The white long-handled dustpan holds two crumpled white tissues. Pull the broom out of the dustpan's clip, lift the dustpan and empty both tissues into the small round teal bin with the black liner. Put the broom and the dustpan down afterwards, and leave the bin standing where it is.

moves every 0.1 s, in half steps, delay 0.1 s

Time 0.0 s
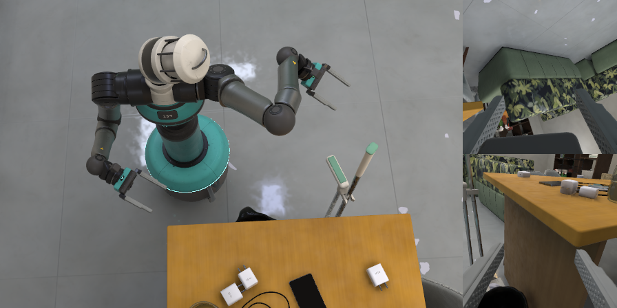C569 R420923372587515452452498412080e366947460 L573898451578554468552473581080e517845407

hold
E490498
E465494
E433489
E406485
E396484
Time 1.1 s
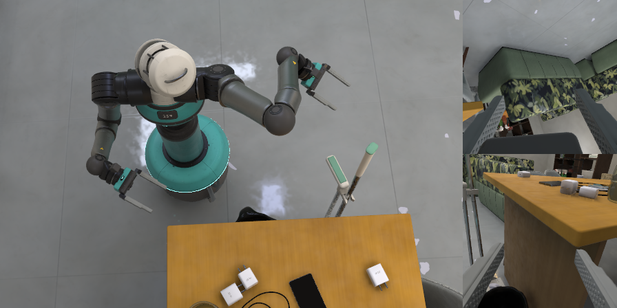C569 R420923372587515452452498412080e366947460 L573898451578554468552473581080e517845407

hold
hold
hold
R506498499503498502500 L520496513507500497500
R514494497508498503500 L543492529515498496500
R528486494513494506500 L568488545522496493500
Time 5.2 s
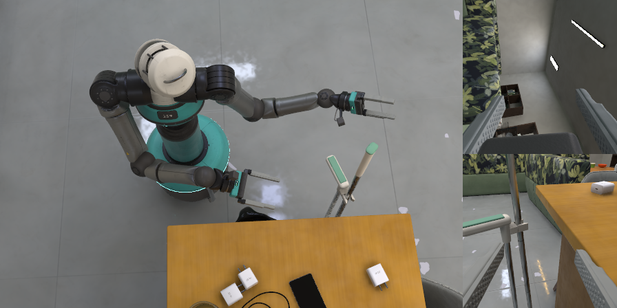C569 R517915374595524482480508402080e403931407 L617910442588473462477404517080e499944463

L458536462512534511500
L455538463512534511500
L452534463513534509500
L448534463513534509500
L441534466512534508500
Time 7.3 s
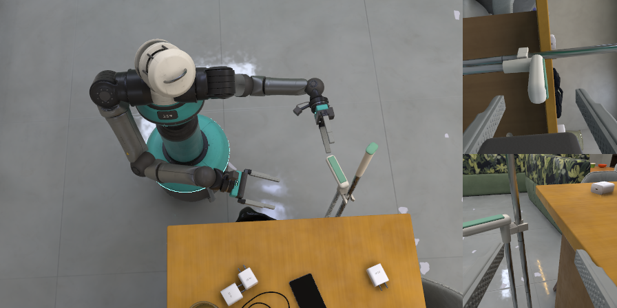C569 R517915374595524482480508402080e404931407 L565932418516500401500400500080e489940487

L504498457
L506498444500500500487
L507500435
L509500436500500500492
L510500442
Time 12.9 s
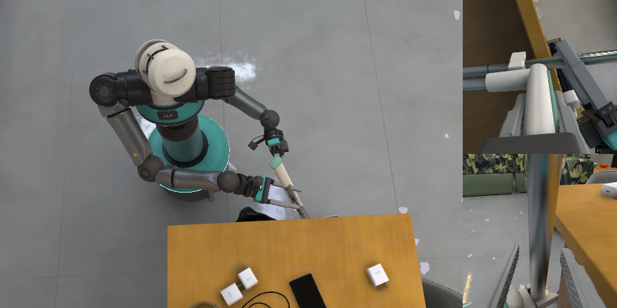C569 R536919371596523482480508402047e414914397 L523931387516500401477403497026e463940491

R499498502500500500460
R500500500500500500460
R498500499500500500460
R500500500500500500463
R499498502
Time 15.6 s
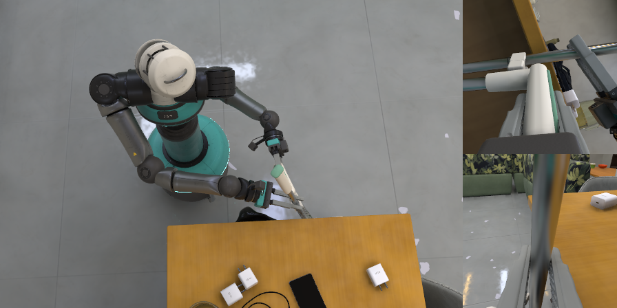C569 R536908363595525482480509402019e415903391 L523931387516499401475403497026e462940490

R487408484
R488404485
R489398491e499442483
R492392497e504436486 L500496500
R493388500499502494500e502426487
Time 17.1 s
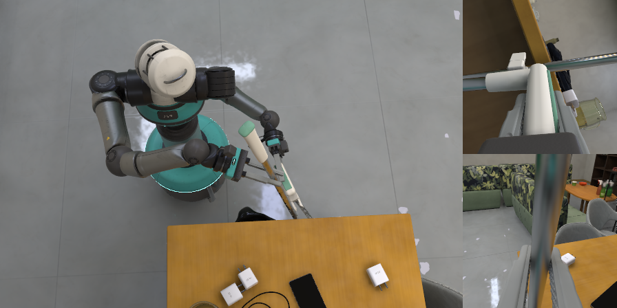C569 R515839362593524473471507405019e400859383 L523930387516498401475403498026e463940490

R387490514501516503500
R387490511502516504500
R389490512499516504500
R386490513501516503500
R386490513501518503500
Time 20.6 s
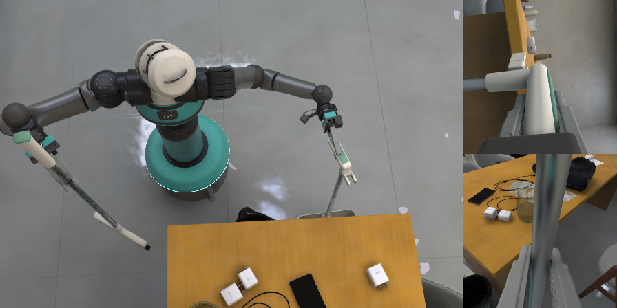C569 R378839357557544431423500436018e317870421 L568913405514496401497400504026e501931494

R499500502502500501500 L497400527493506496500
R499498502 L497392527492508494500
L498392528491508496500
L500392529491506496500
L498394528491506496500
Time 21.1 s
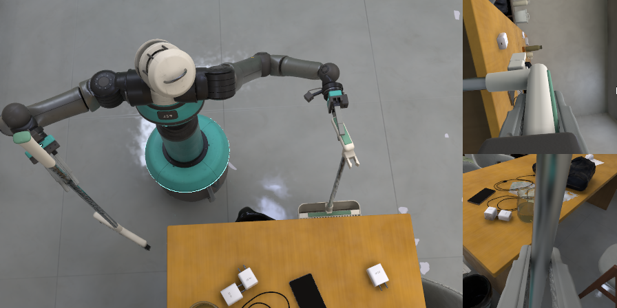C569 R377839358557545431423500436018e317870421 L568886413507494400497400505026e511920500

L496396528492510494500
L491398528492512494500e543464490
L483410525492516494500e541470482
L477422521492522494500e542474473
L467450509496528495500e540484464
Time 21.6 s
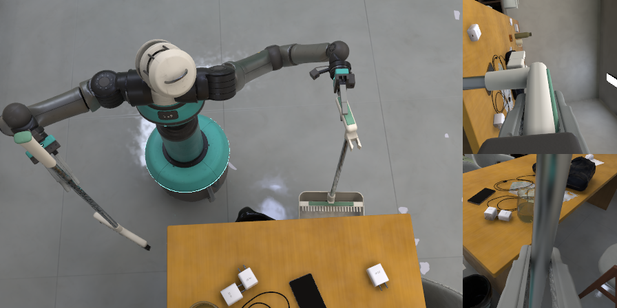C569 R378838358557545431423500436018e317870421 L566863419494495400496400505026e522909498

L467470502496530499500e533492464
L462480496498532499500e532492463
L454482493498534499500e530496458
L448484487500536500500e527492463
L445484485499536502500e522490471
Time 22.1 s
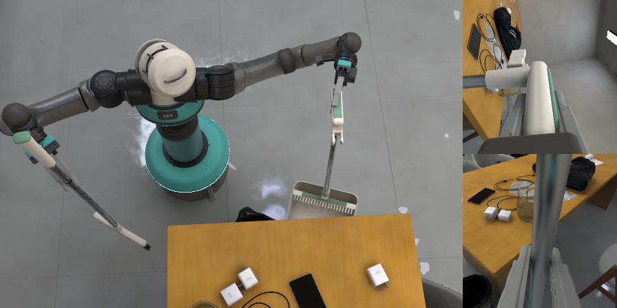C569 R377839358557545431423500436018e317870421 L556857419468497405494400505026e530906490

L445484482498532499500e518490476
L443482481499530497500e516490477
L445484482500530500500
L451488484500526500500
L464492488498518499500
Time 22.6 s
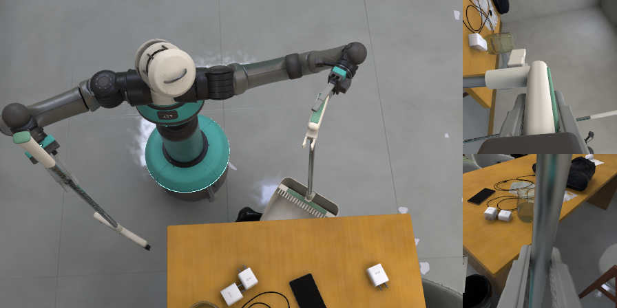C569 R377839358557545431423500436018e317870421 L541853414441500420494400504026e535902483

L477494492498510496500
L488496497498504496500
L494496498498502499500
hold
hold
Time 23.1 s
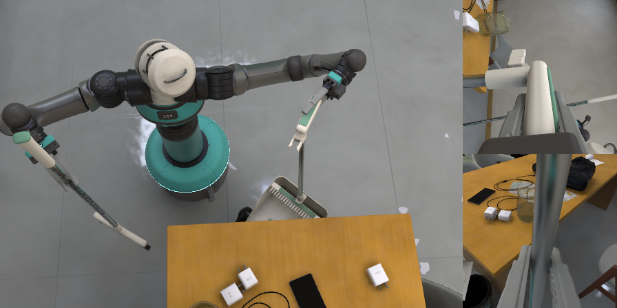C569 R377839358557545431423500436018e317870421 L535852412433501426494400504026e536901481

hold
L499498502
L496496499498500499500
L483492496499500497500
L468488493499500497500
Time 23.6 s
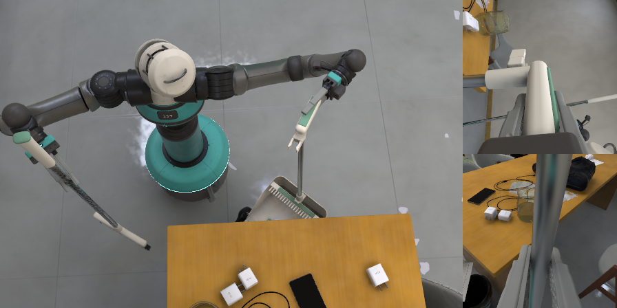C569 R377839358557545431423500436018e317870421 L535852412433502426494400503026e536901481

L453484491501500496500
L443482488503500495500
L437480487504500493500
L435480486504500493500e503488507
L433480477503500492500e506482502
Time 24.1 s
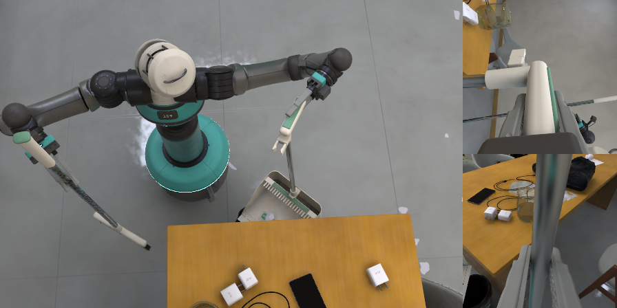C569 R377839358557545431423500436018e317870421 L520848409433509426489401498026e537899481

L432480469504500491500e514480478
L432478455508500488500e525466459
L431478442511500488500e528450454
L426480431512500486500e528438447
L424482426510500485500
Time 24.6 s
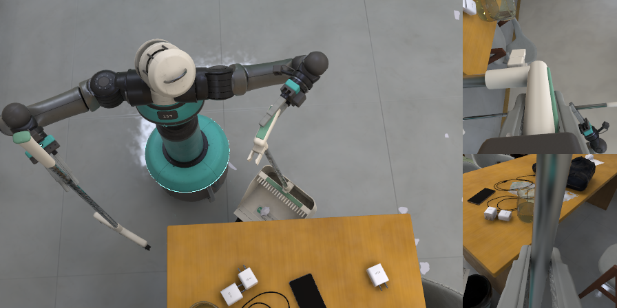C569 R377839358557545431423500436018e317870421 L501843396435521427481403489026e543887471

L425488421510500485500
L425492421512500486500
L425496421513500484500
L427500422514500483500
L427506422514498483500
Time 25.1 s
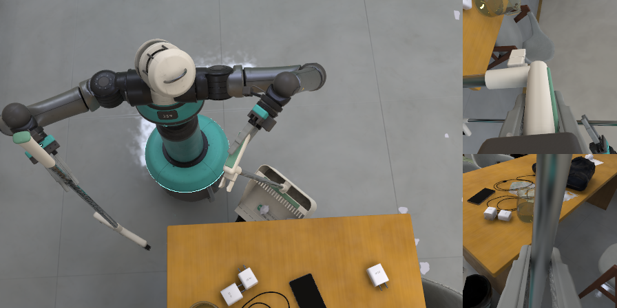C569 R377839358557545431423500437018e317870421 L480840375438538431469408477026e545866449

L426510424513498484500
L427514425513500484500
L432516429513500484500
L445516442512500486500
L459514461509500489500e467460463
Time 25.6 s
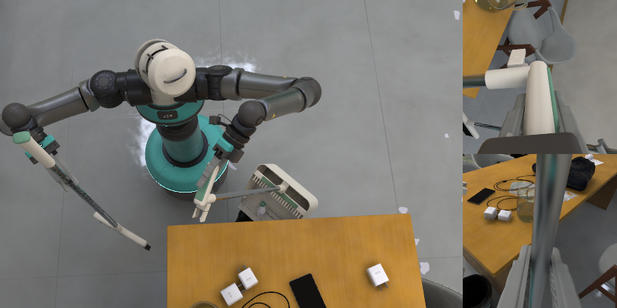C569 R377839357557545431423500436018e317870421 L460844354444553436458415467026e535850428

L478510478506500492500e478470483
L491502492504500493500e488484489
Le493490493
L502502501
hold
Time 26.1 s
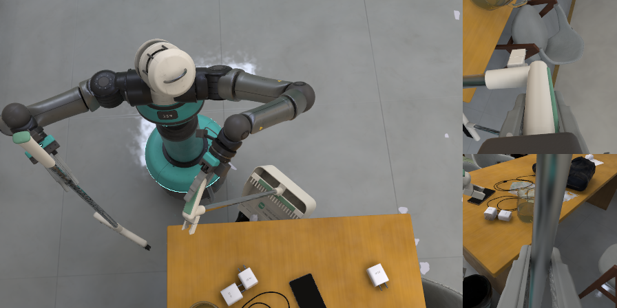C569 R377839357557545431423500436018e317870421 L455846349445555437457417465026e532847425

hold
hold
hold
hold
hold
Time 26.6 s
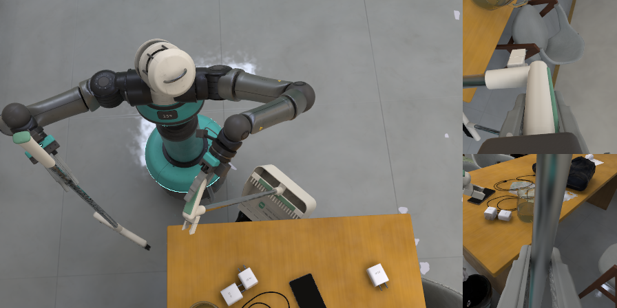C569 R377839358557545431423500436018e317870421 L455846349445555437457417465026e532847425

hold
hold
hold
hold
hold
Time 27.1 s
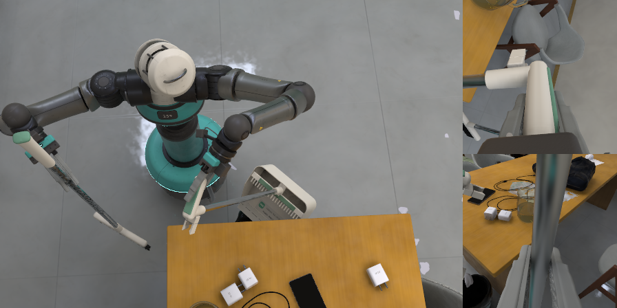C569 R377839358557545431423500436018e317870421 L455846349445555437457417465026e532847425

hold
hold
hold
hold
hold
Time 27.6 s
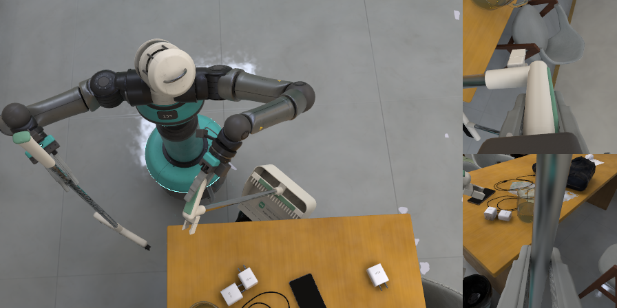C569 R377839358557545431423500436018e317870421 L455846349445555437457417465026e532847425

hold
hold
L504498501
R500498500497500501500 L512496501501498496500
R500498500496500499500 L531490501498492499500
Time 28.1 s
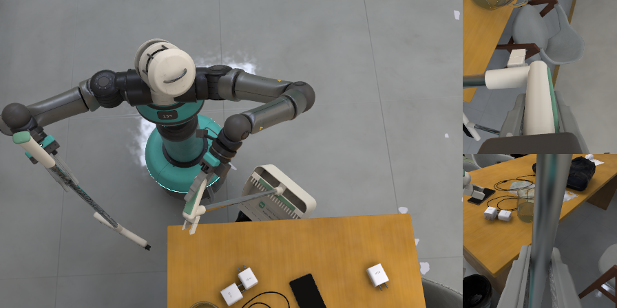C569 R377839358557545431423500436018e317870421 L456846349445555437457417465026e533847426

R499498502496500499500 L551482503496488502500
R499498502497500501500 L577480508493484503500
R500498500499500502500 L595482513491480503500
R502496501497500501500 L607484520489480502500
R499498502496500499500 L609488524490482501500
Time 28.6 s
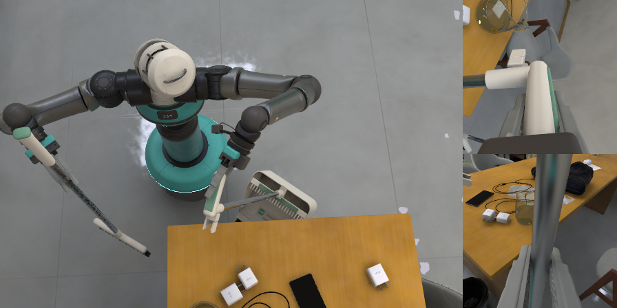C569 R377839357557543430423498436018e316871422 L472842350451546426467412467026e539853435

R497498501496500499500 L611494528491482499500
L610498530492482497500
R502500501499500502500 L610500533491482499500
R502498501497500501500 L609500534488480499500
R502496501496500499500 L607502538487478498500
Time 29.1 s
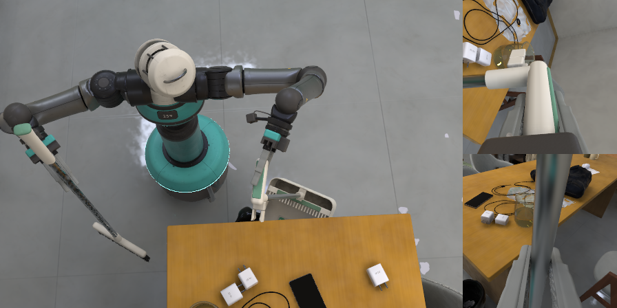C569 R377839357557541429423496436018e316871423 L502840358463536415474408472026e545868451

R505498503 L608506540487478498500
R521496509 L607510542488476497500e496550545
R539494514498498499500 L603512540486474496500e492548548
R562490522496496495500e510494478 L596518540484474494500
R582486528496494495500e517484468 L587522539483474493500
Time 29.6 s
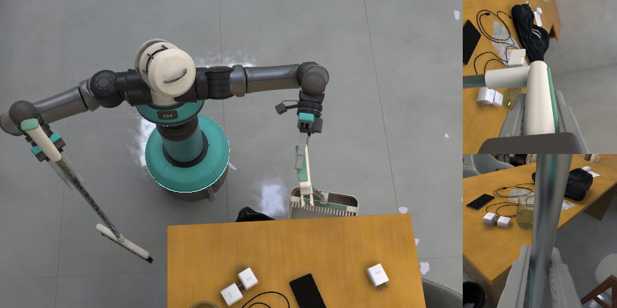C569 R382838359557540428423495436018e317871422 L532843369483523404479404480026e545884465

R597486535498494496500 L569536534484476494500
R603488537497494498500 L551554529491478496500
R607484535495492497500 L527570528494484498500
R607486530496492495500 L508586527497490498500
R608492522498490496500 L497598527498494499500
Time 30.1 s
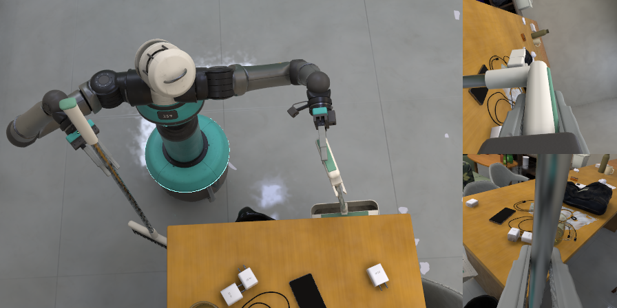C569 R409834368563535431427497432018e325864409 L548856378504509400479403491026e536903478

R609496513498488496500 L493604529498496499500
R610500501498486496500 L490604529498498499500
R611504495498484496500 L488604528502498501500
R614506492498482496500 L488606528503498502500
R612506490498482496500 L488606528502498501500
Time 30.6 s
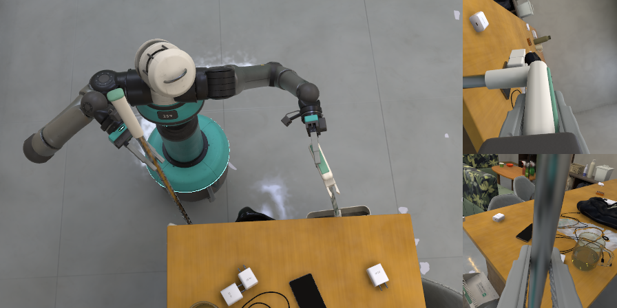C569 R439834370573530438436499424018e344857393 L547884385508504400480402495026e515925489

R610506489501484496500 L483600525498496499500
R611506488501484496500e578500470 L477596521498496496500
R611506488501482496500 L460592514501496496500
R610504489498482496500 L443586506502496494500
R610504489498484496500 L433576496500496493500
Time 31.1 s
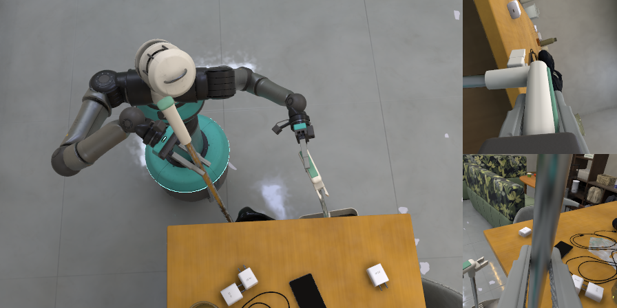C569 R471836368583526451449501414018e366858383 L540912391511502401481402496026e488938492

R611506488499484494500 L432570493498496492500
R610506487501482496500 L442554493500496493500
R609506488501482496500 L456540495502496494500e443492503
R610504489501484496500 L473524497e477488513
R609506488500484493500 L487510498e497492512
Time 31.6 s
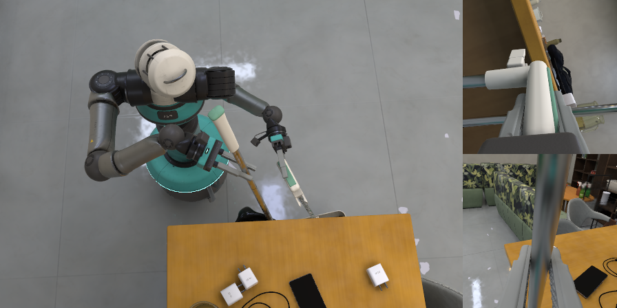C569 R505838365592522467465502406018e395861381 L524930389517501401477403495026e462939491

R601514488500484493500 L497502498499502494500e503498507
R589526489501486496500 Le502500501
R569546490501490498500 L500496500
R546566492501494498500
R524586492501496498500
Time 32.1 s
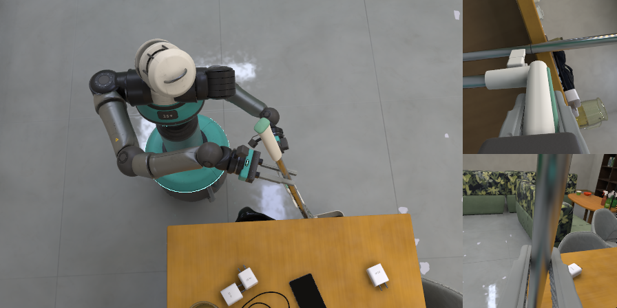C569 R528845363596518478477503403018e411865385 L523931389516501401476403495026e463938492

R513600494
R507608497
R503608499
R502602501
R503592499
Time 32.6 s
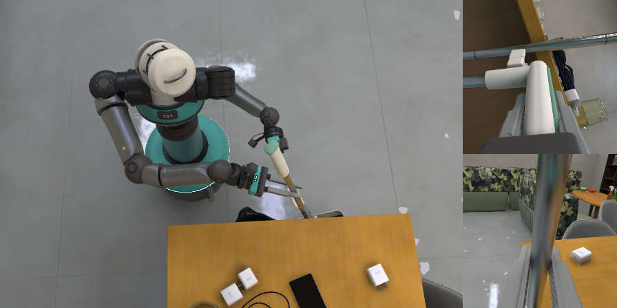C569 R533872362596517479478503402019e411882385 L523931389516501401476403495026e463938492

R503572499
R500550500
R500528500
R500510500
hold
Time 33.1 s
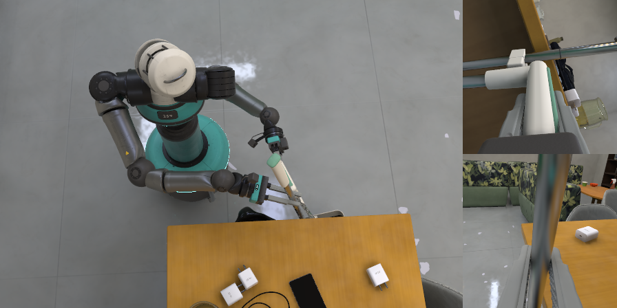C569 R534890361596518479478503402018e411893386 L523931389516501401476403495026e463938492

hold
R501502503501500496500
R502508504500500493500
R503516507499498490500
R504526508500498493500
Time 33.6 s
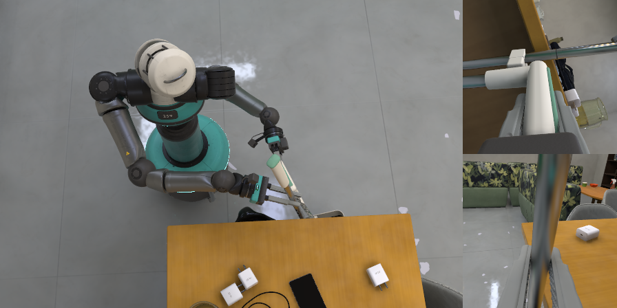C569 R534892362597515479479504402018e411897387 L523931389516501401476403495026e463938492

R507538507502500494500
R509548511501500496500
R509556511
R511562509
R512562515
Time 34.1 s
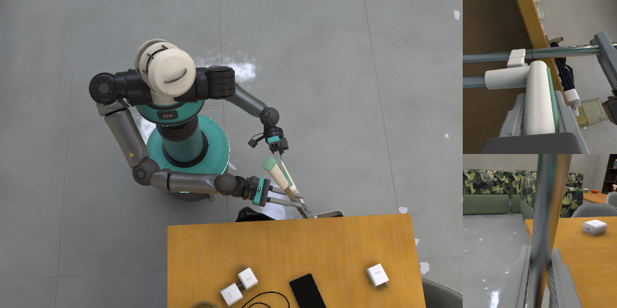C569 R536903364597511480479504402019e412905391 L523931389516501401476403495026e463938492

R508556517502498501500
R502542518
R499528523
R496516524
R493508522e489516505
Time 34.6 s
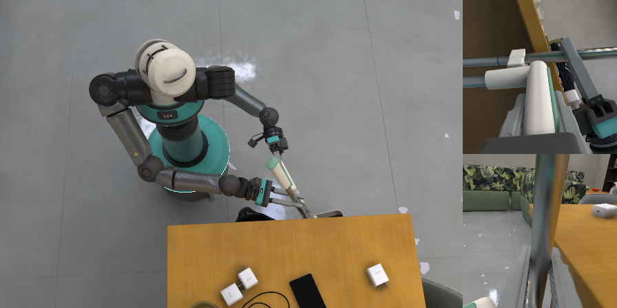C569 R538916368597511479479502402019e414913397 L523931389516501401476403495026e462938492

R491504521e487512501
R491500521e489512502
R492500519e490508501
R492498512e491502496
Re494496494
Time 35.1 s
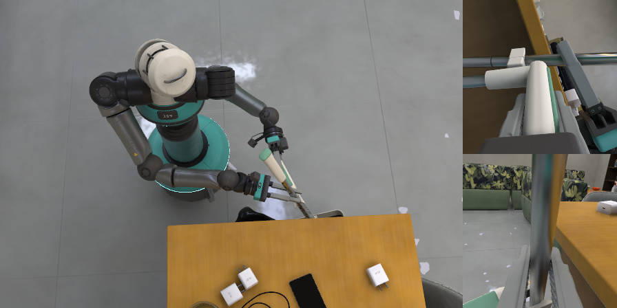C569 R537918372597511479479502402019e412918399 L523931389516501401476403495026e462938493

R500498500506498499500
hold
R499500497
R499500497
hold
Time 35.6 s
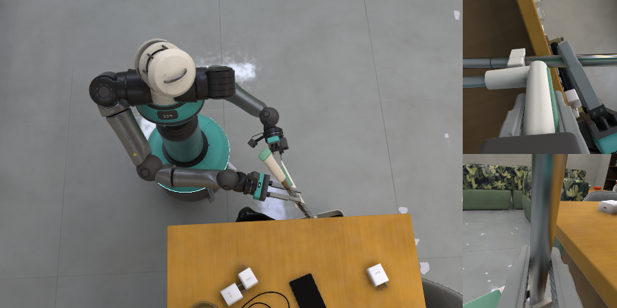C569 R536917373597512480479503402019e412917398 L523930389516501401476403495026e463938492

R500500500
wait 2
R499496502
R497492501
R497484501504498501500
R497476501503498502500
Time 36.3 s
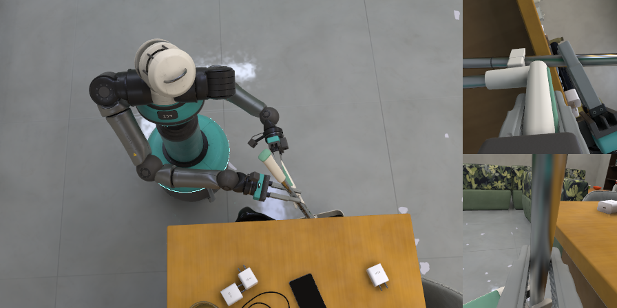C569 R536917372597512480479503402019e412917398 L523930389516501401476403495026e463938493

R497478501
R497482501502498501500
R500488500502498504500
R501494498504498505500
R503502499505498503500
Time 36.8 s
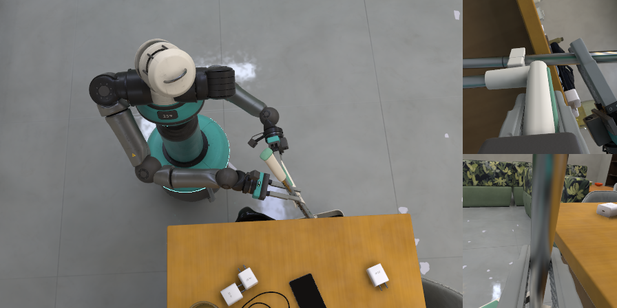C569 R536913372597515480480504402019e412914396 L523930389516501401476403495026e462938493

R503506499505500503500
R504514501505500503500
R506520499506498502500
R504522501e501492496
R503518502e499496497
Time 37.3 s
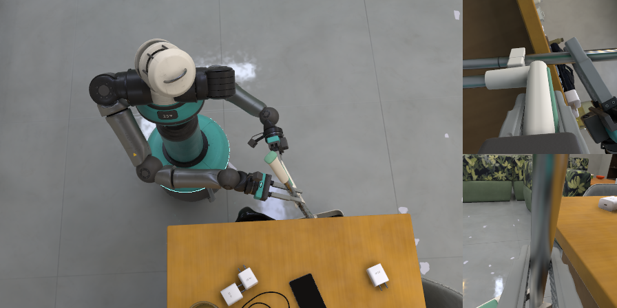C569 R537915372596519481480505402019e413912396 L523930389517501401477403495026e462938492

R502514501504498501500e501498498
R502510501e501496498
Re499496497
hold
hold
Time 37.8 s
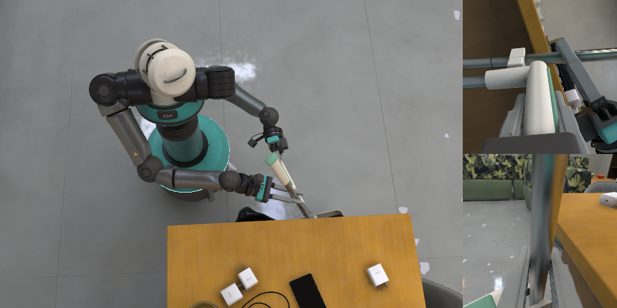C569 R538918371596519481479504402019e414912396 L523931389516501401476403495026e462938493

hold
R498500506
R496494507
R493480507
R492466509e489488488
R489456512e488484485
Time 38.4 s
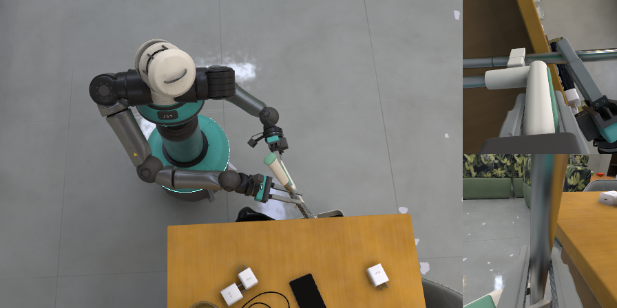C569 R537917371596520480479504402019e413912395 L523931389516501401476403495026e462938493

R488454514507498500500e488482485
R488454514506498502500e491482484
R488454514506498502500e493482486
R489456512e493484488
R491460513504498501500e495484489
